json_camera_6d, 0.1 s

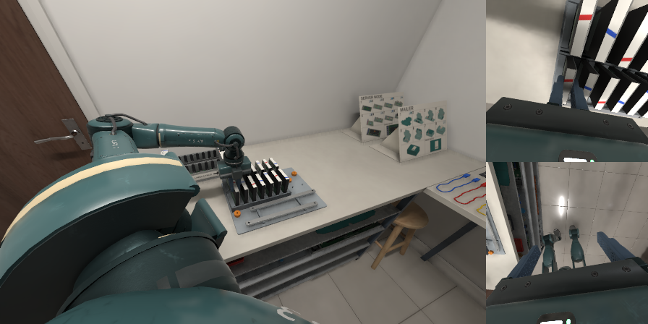R 370 165 156, 0 81 59, 59 48 -65, 110. L -31 96 620, 0 81 59, 95 -19 26, 14. Base. Head 54 36. Camera 538, 0 -81 -59
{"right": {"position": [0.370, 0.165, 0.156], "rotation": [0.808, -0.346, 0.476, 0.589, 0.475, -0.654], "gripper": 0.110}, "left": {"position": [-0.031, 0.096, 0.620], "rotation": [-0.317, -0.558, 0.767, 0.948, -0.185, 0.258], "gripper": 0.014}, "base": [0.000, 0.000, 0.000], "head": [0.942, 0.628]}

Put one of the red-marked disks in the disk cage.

{"right": {"position": [0.370, 0.165, 0.156], "rotation": [0.808, -0.346, 0.476, 0.589, 0.475, -0.654], "gripper": 0.110}, "left": {"position": [-0.030, 0.081, 0.609], "rotation": [-0.317, -0.558, 0.767, 0.948, -0.187, 0.256], "gripper": 0.000}, "base": [0.000, 0.000, 0.000], "head": [0.939, 0.628]}
